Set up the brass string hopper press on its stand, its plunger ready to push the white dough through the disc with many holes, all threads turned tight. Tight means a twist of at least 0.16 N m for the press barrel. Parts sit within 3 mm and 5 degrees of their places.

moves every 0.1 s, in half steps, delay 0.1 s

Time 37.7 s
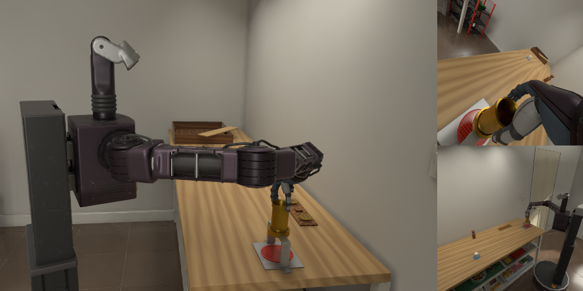C514 R549606512500600499449500586063t512501605i520577605m506577606r492534555l482533550e520556445

R496498499
hold
hold
R499500502
hold
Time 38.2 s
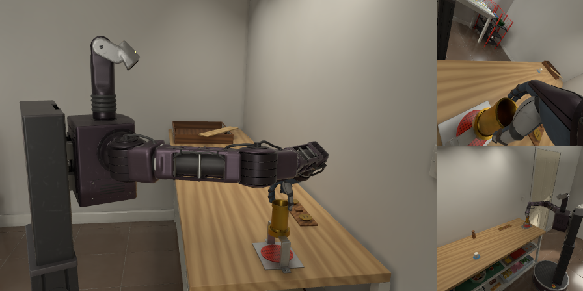C514 R549606511500600500443500582063t512501605i520577605m506577606r492534555l482533550e520556446

R499502502
hold
hold
hold
Rt500504500i500495500m500495500
R498498500498502500500
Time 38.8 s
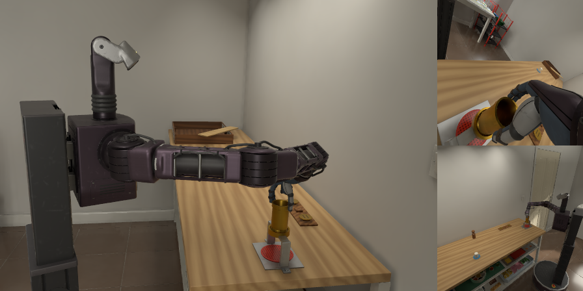C514 R549606512500600500443500582062t512502605i520576605m506577606r492534555l482533550e520556446

hold
R498498500500502500500t500504500i501500500m500495499
Rm500500499
R498500500500504500500t500504500e497492495
R498498500500516500500t500502500i499498500m500497500
